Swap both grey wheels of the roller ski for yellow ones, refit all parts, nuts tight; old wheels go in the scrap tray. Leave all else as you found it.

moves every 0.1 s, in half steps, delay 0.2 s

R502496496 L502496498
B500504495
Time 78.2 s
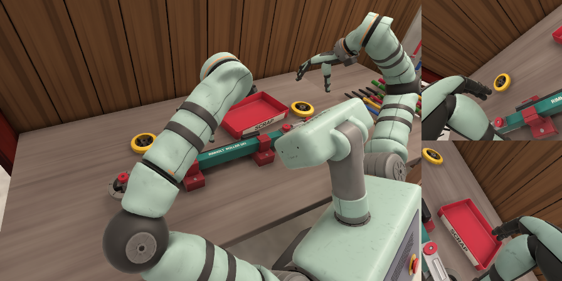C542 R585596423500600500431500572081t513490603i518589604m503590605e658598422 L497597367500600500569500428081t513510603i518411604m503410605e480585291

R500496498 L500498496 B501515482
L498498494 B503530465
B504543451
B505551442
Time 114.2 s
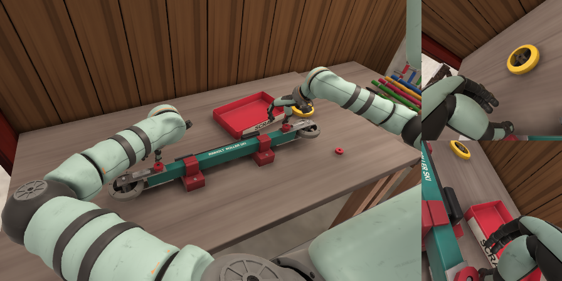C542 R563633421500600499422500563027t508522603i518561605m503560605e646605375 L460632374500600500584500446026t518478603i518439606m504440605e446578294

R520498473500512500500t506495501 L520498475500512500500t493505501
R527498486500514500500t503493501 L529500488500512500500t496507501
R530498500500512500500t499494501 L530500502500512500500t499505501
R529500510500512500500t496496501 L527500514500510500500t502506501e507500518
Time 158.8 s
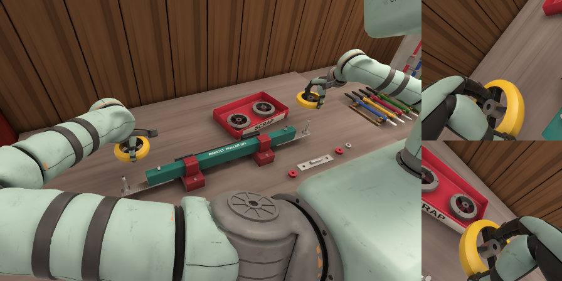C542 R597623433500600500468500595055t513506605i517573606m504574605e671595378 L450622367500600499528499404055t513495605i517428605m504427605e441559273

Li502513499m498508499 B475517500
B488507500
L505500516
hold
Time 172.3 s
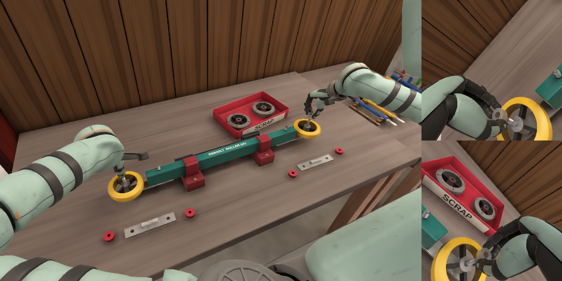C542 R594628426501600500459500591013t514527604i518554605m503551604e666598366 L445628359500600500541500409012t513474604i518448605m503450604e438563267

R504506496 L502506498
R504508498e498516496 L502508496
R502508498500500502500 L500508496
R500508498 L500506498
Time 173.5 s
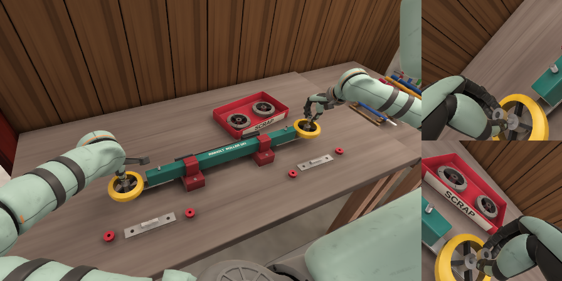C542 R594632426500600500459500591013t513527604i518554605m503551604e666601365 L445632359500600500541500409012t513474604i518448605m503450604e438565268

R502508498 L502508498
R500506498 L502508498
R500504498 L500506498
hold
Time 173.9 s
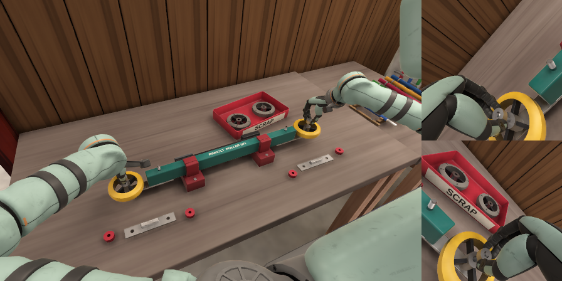C542 R594634426500600500459500591013t513527604i518553605m503551604e666603364 L445634359500600500541500409012t513474604i518448605m503450604e438566268

R502498498
hold
hold
R500506498 L502504498
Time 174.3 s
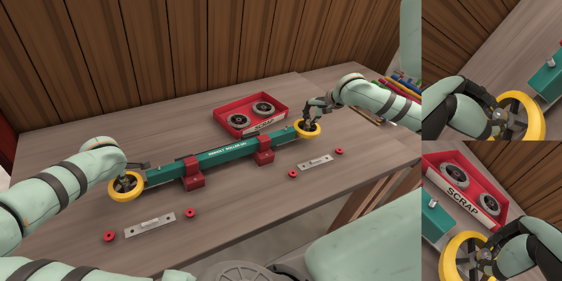C542 R594635426500600500459500591013t513527604i518554605m503551604e666603364 L445635359500600500541500409012t513474604i518448605m503450604e438567268

R500512498 L502512498
R502512498 L502512498
R502508498 L500508498
hold
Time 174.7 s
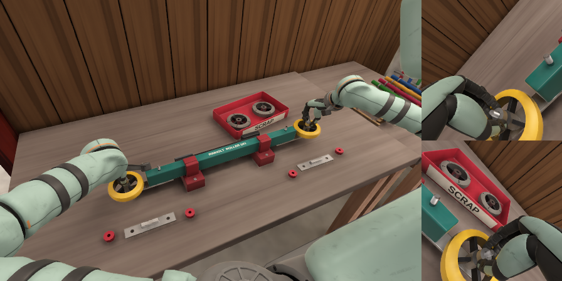C542 R594637426500600500459500591013t513527604i518554605m503551604e666604364 L445637359500600500541500409012t513474604i518448605m503450604e438568269

L502498498
hold
hold
Rt501505499i499494498 Lt500494499i499505499
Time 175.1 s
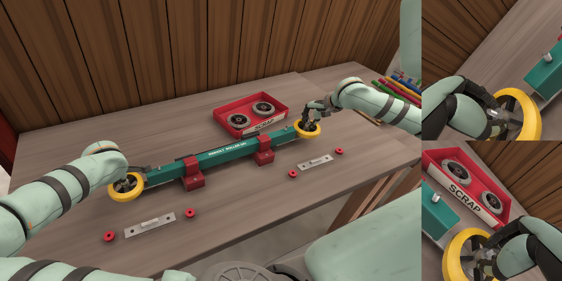C542 R594638426500600500459500591013t513527604i518554605m503551604e666605363 L445638359500600500541500409012t513474604i518448605m503450604e438568269

R500496498t501502500i500498500 L500496498t500498500i500502500m501500500
R500494498t500499500i500501500m500501500 L500494498t500501500i500499500m500499500
R502492498t500499500i500502500m500502500 L502492498t500501500i500499500m500498500
R502490498t500498500i500502500m500503500 L502490500t500502500i500498500m499498500
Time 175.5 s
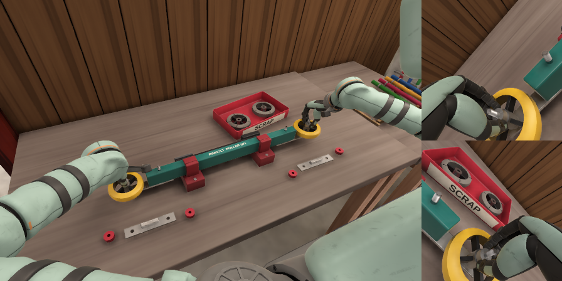C542 R594638426500600500459500591014t513526605i518554606m503551604e665604364 L445638359500600500541500409014t513475605i518447606m504450604e438568269

R500486498t500498500i500502500m500503500 L500488500t500502500i500498500m500497500
R500480498t500495500i500504500m500505501 L500482498t500505500i500495500m500494501
R502474498m500505501 L502474498t500504500m500494501
R502468498t500496500i500502500 L502466498
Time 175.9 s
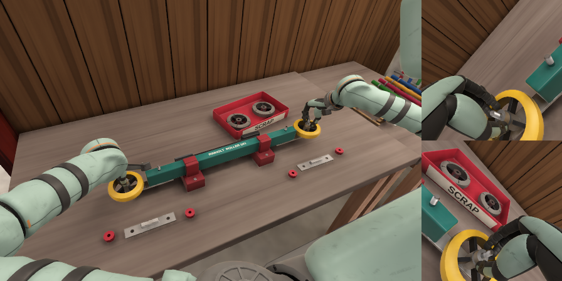C542 R594635426500600500459500591020t513523605i518557606m503555604e666603364 L445635359500600500541500409020t513478605i518444606m503446605e438567269

R502462496 L504460496m500497500
R503460478m500501500 L515462483
R505466454 L530466466
R509486427500502500500 L549484445
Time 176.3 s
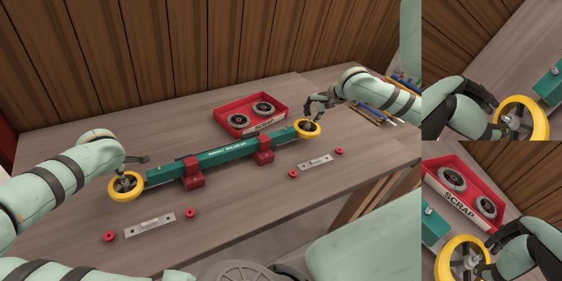C542 R594628424500600500459500591027t513520605i518559606m503558605e667599365 L446628358500600500541500409027t513480605i518441606m503441605e438563266

R510508407 L564510430
R510534405e532512462 L564536430
R509558415 L556556438
R506572441498502500500 L539572455498502500500e498526502
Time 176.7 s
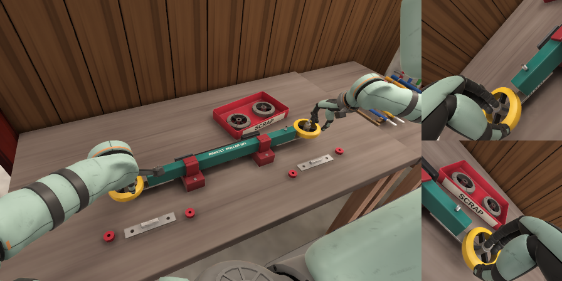C542 R596630406500600501460499592027t513520605i518559606m503559605e675597358 L458630344500600501541501409027t513480605i518441606m503441605e438562258

R504576464 L524578474
R501564482 L513564487
R501542492 L506542494
R502520496 L502518496
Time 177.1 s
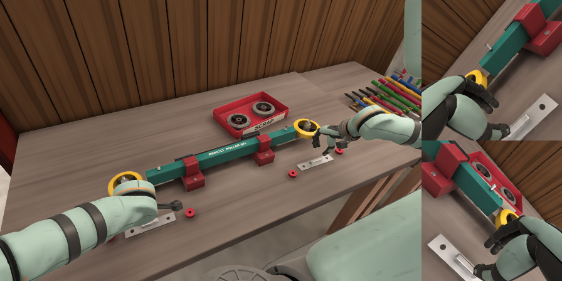C542 R597646397500600500461500592027t513520605i518559606m503559605e677606351 L465646338500600500540500408027t513480605i518441606m503441605e438569260

hold
hold
hold
R502508500t500502500i500497500m500498500 L502508498t500498500i500503500m500502500
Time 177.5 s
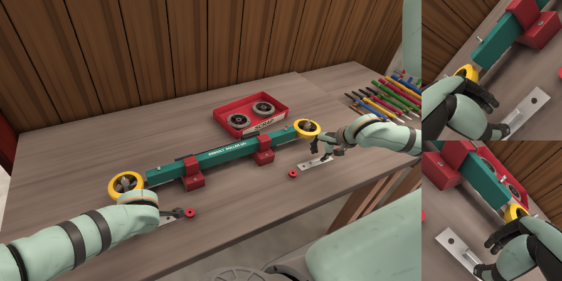C542 R597648396500600500461500592027t513520605i518559606m503559605e677608350 L465648337500600500540500408027t513480605i518441606m503441605e437570260

R502518500t500505499i500496499m500499500 L502520498500502498500t500495499i500504499m500501500
R500520500t500502500i500498500m500498500 L500522498t500498500i500502500m500502500
R500518500 L500518498
R502514498 L502514498
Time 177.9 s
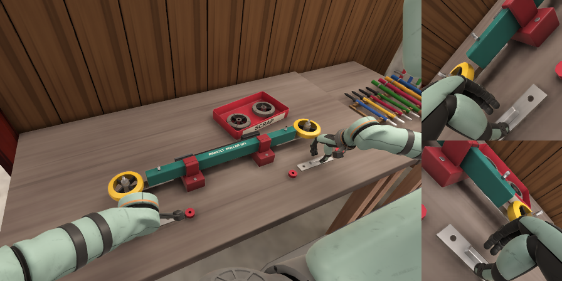C542 R597652397500600500461500592022t513523604i518556605m503557605e676610349 L465652337501600499539499408022t513477604i518444605m503442605e437573261

R502508498 L502508498
R500502498 L500502498
hold
hold
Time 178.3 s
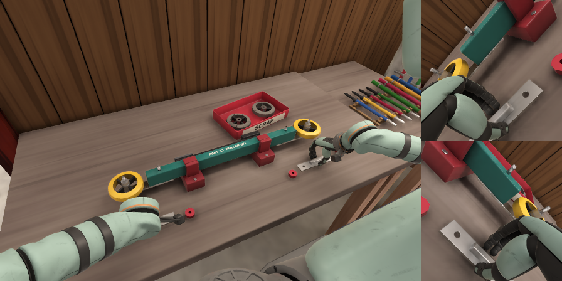C542 R597655397500600500461500592023t513522605i518557606m503556605e676611348 L465655337501600500539499408022t513478605i518443606m503443605e437574261

hold
Rt500505500i500494500m500495500 Lt500495500i500507500m500505500
hold
Ri500493500m500495500 Li500507499m500505500
Rt500505500i500493500m500495500 Lt500495500i500507499m500505500
Ri500493500m500495500 Li500506500m500505500
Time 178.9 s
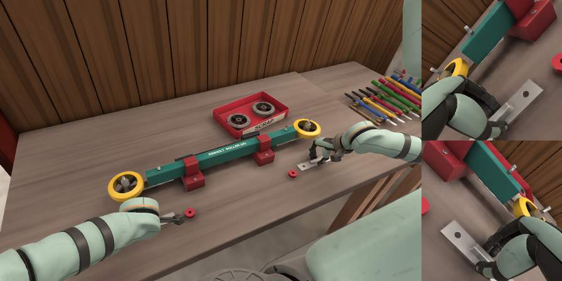C542 R597655397500600500461500592014t513526605i518552606m503552605e676611348 L465655337501600500539499408014t513474605i518449606m503447605e437574261

Rt500501500i500498499m500495500 Lt500500499i500501500m500505500
Rt500504499i500495498m500499499 Lt500498499i500501499m500501500
Rt501510497i499493497m500499499 Lt501492498i500505498m500501499
Rt501515495i499490497m500498498 Lt501486496i499508497m500502498
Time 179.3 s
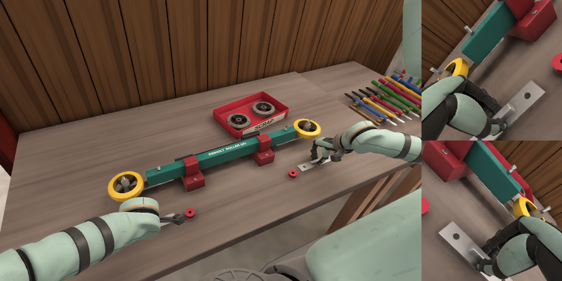C542 R597655397500600500461500592010t513526605i518548606m503548606e676611348 L465655337501600500539499408010t513474605i518452606m503452606e437574261

Rt501516494i499490496m501496498 Lt501484495i499510496m501504498
R502496498t502515495i499489496 L502494498i499510496
R502492498 L502490498
R500484498 L500484500m500504498
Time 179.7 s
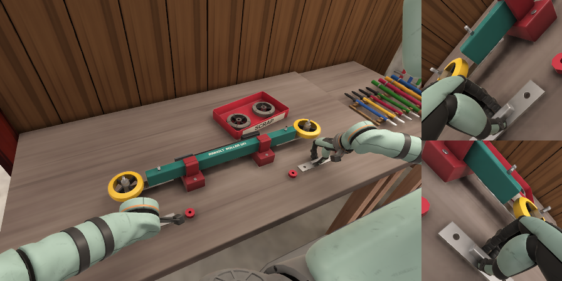C542 R597655397500600500461500592008t512528604i518547606m504549605e676611348 L465655337501600499539499408007t513472604i517452605m504451605e437574261

R500476498 L500478500
R500466500 L502468498
R500454502 L500454500
R495436508 L497436510
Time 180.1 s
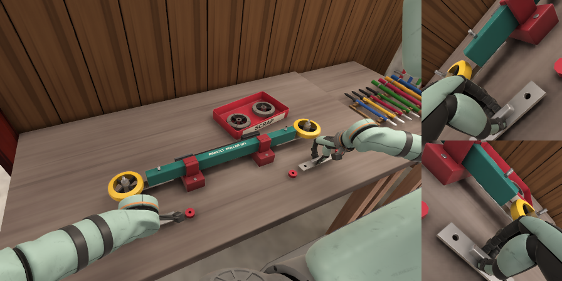C542 R597651397500600500461500592008t512528604i517547606m504549605e677609349 L465651337501600500539499408007t512472604i517453605m504451605e437572260

R487418521 L494418524500498500500
R476416538 L489416545
R463426556500498500500 L480426565e503474540
R456446569 L477446578
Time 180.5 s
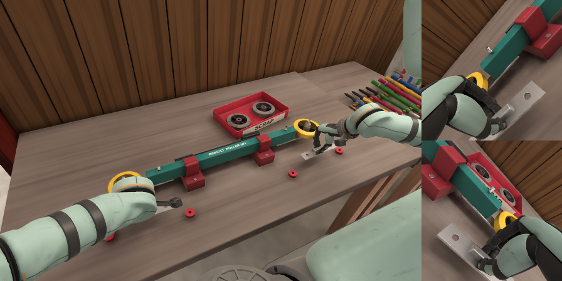C542 R595636400500600500461500592008t512528604i517547606m504549605e674601358 L464636341500600500540500408007t512472604i517453605m504451605e438564261

R453466573 L477466584502498500500
R460480561502498500500 L480480571
R473490542 L485490549
R485494523 L492494527
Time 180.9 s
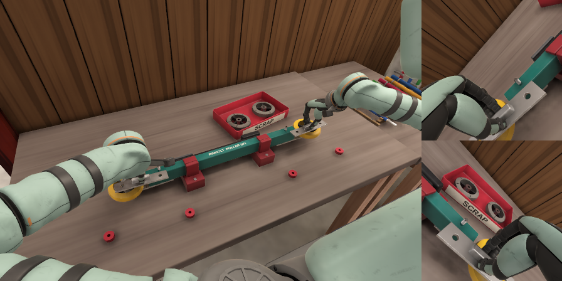C542 R585627416500600499460501592008t512528604i517547606m504549605e661600369 L459627359501600499541499409007t512472604i517453605m504451605e439563272

R494496506
hold
hold
hold
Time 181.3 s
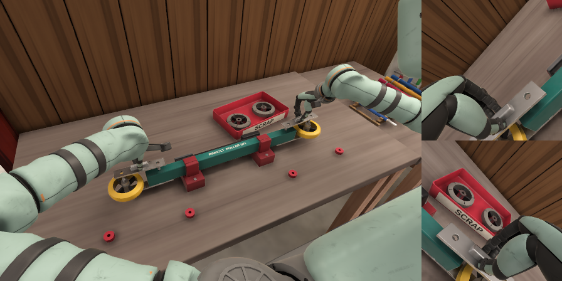C542 R582626420500600500459500591008t512528604i517547606m504549605e658600371 L457626364501600500541500409007t512472604i517453605m504451605e439564275

hold
R500498500504506504500 L500502500500496500500t503485495
R500500500508510507500 L500508500502492498500
R502502498508506505500 L500508500
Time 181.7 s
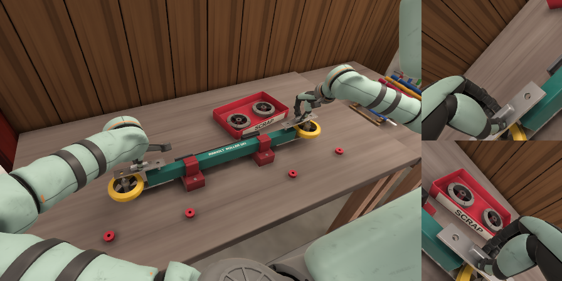C542 R582626421499600501461498592008t512528604i517547606m504549605e659601370 L457627365501600500542500409007t512472604i517453605m504451605e439565275

R502504498 L502506498
R500506498 L502508498
R500506498 L500508498
R502508498 L500504498
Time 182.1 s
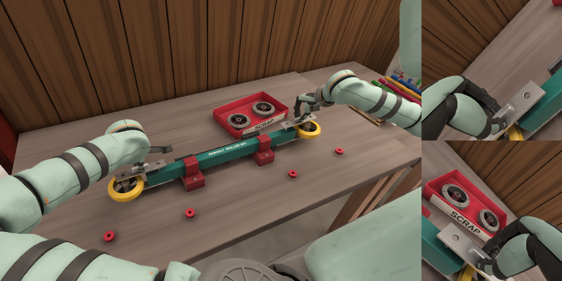C542 R582628421497600505463494593008t512528604i517547606m504549605e659603369 L457629365501600501544500410007t513472604i517452605m504451605e439566276

R502510498
hold
hold
hold
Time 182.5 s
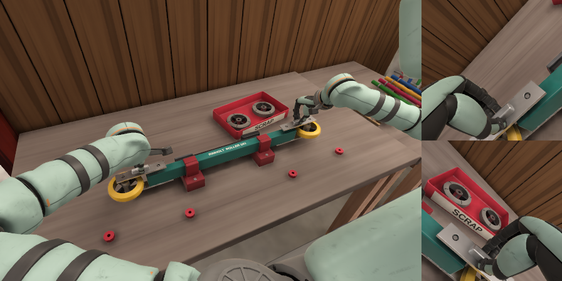C542 R582630421497600505463494593008t512528604i517547606m504549605e659604368 L457630365502600501544500410007t513472604i517453605m504451605e439566276

R500502498 L502502498
R500506498 L502506498
R500506500 L500508500
R500504500t503515495 L498504500
R500502498 L500500496
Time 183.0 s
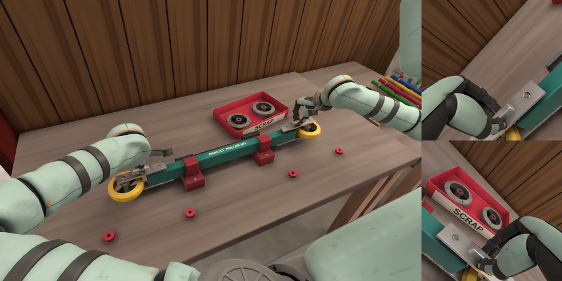C542 R582631421497600505463494593008t512528604i517547606m504549605e659605368 L457632365502600501544500410007t513472604i517453605m504451605e439567276

R502500496 L502498494
R504498498 L504498500
R502498502 L504498504
R500498500 L500498500
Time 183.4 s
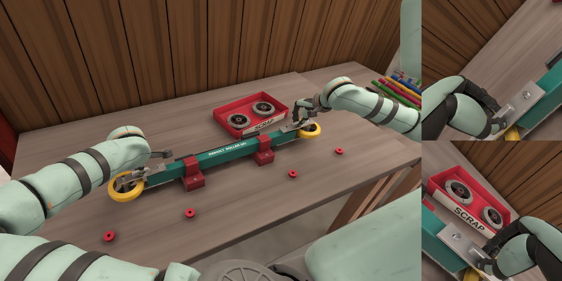C542 R582632421497600505463494593008t513528604i517547606m504549605e659605368 L457632365502600501544500410007t513472604i517452605m504451605e439568276

R498496496 L498498496
R500498496 L502498496
R504498498 L506498498
R504502498 L502500498
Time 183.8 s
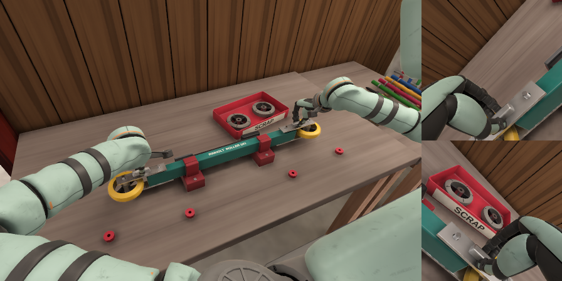C542 R582632421497600505463494593008t513528604i517547606m504549605e659605368 L457633365502600501544500410007t513472604i517453605m504451605e439568276

R500504498 L500502498
L500502498
hold
hold
